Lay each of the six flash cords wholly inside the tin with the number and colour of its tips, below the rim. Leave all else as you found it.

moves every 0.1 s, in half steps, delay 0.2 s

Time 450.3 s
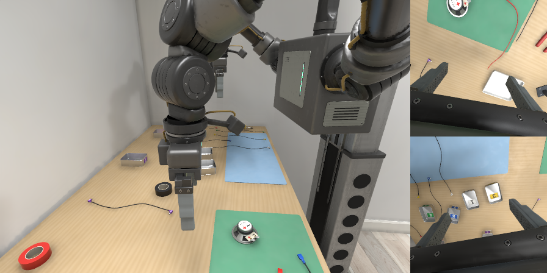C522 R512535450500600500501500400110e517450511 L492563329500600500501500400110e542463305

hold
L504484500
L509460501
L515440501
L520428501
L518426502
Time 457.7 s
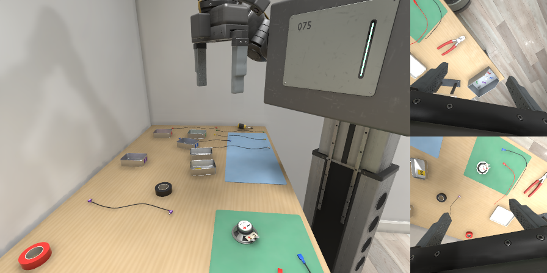C522 R504515355500600500550500413110e479430408 L549522242500600500549500413110e614432250

B513499424
L503498501 B513499426
B512500431
B511500438
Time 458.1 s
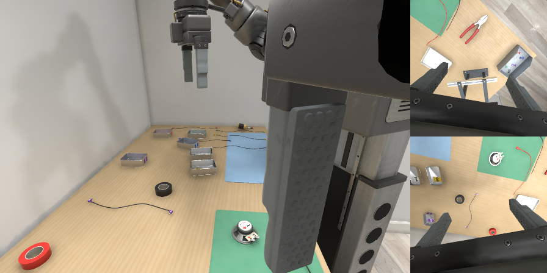C522 R494515373500600500530500405110e481430433 L514522253500600500530500405110e574432248

R502500499 B509500445
B508500454
B506500464
L504500499 B504500476
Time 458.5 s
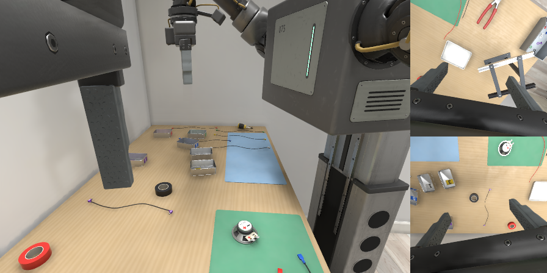C522 R488515392500600500510500400110e487430451 L483522270500600500510500400110e544432252

B503500487
R502498495 L504500494
hold
hold
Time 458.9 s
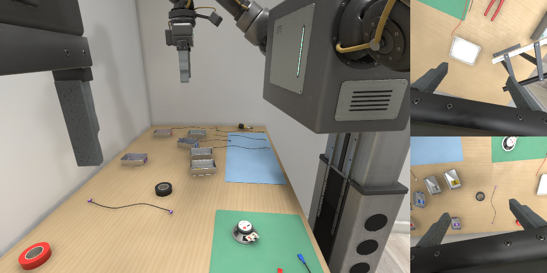C522 R487515398500600500503500400110e491430459 L474521277500600500503500400110e531432256

L501498502
hold
hold
hold
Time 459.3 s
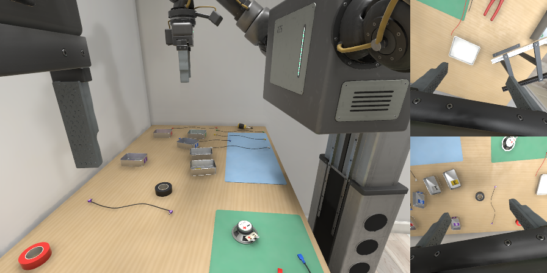C522 R487515397500600500503500400110e490430459 L475521276500600500503500400110e531432255

hold
R493512498500512500460
R483526496500528500460
R469548490500552500460
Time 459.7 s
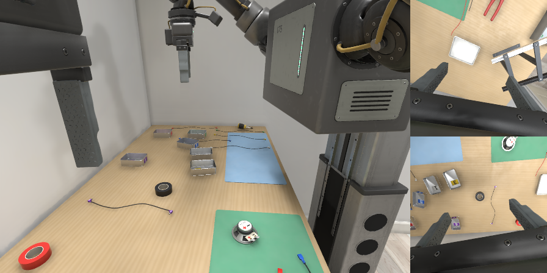C522 R487515397500600500502500400110e490430459 L475521277500600500503500400110e531432255

R455570487500574500460
R445584484500588500460
R442592481500598500460
R440594482499602503467
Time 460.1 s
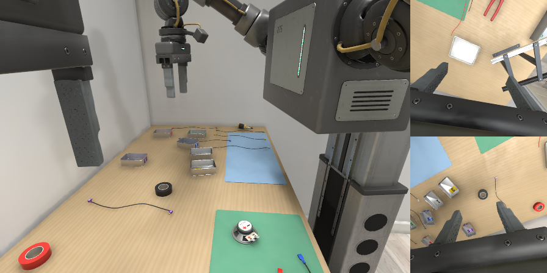C522 R479527395500600500460501409059e484437455 L475521277500600500503500400110e531432255

R442592483499600503500
R441592484499600503500
R440594482501600502500
R440594482500600500500e480580469
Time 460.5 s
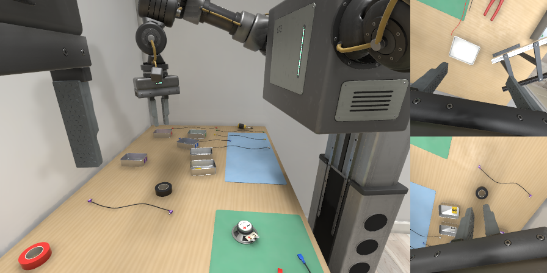C522 R468544392501600500412501452019e475455449 L475521277500600500503500400110e531432255

R440594482499600503500
R440594482499602503500
R440592482499600503500
R440594482501598502500
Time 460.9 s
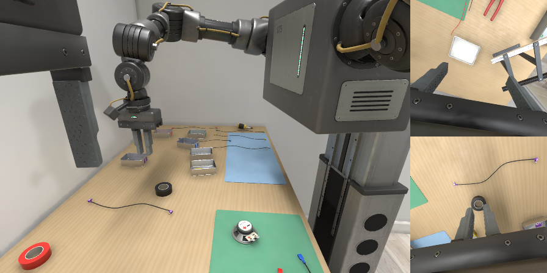C522 R454568387501600500406500535019e470473442 L475521277500600500503500400110e531432255

R444594482501594502500
R454592485499576503500
R467588491499556503500
R482568496499530503500
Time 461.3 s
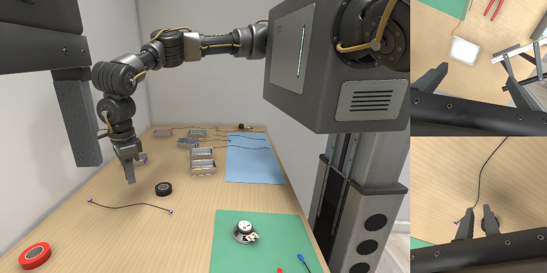C522 R443585384501600500445500584019e471493432 L475521277500600500503500400110e531432255

R493546498501512502500
R497522499
hold
hold
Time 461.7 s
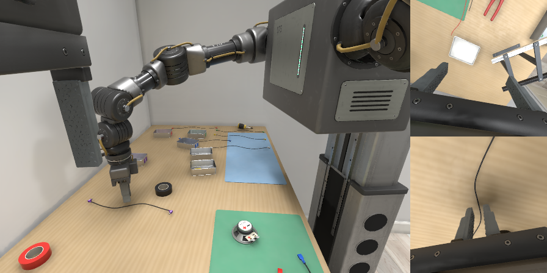C522 R438601382500600500470500595019e474506424 L475521277500600500503500400110e531432255

hold
R500500500
R499504498498502501500
R499510496498504501500
R499512498
R500512500
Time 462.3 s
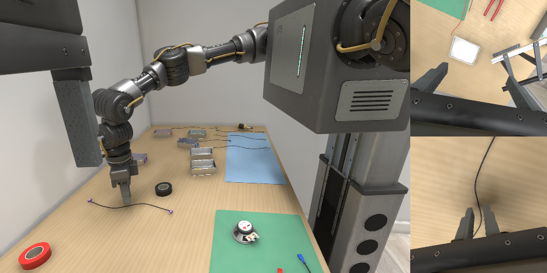C522 R438602382500600500470500596019e474506424 L475521277500600500503500400110e531432255

R500510500
R500510500
R500510500
R500512500
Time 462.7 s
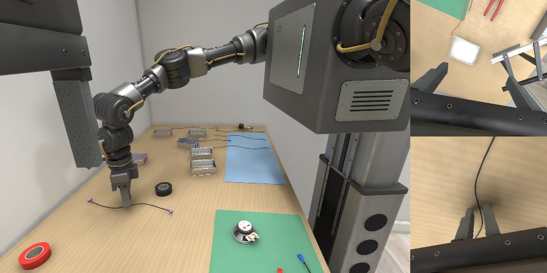C522 R438604382500600500472500596019e475508423 L475521277500600500503500400110e531432255

R500512500
R500512500
R501510502
R501510502
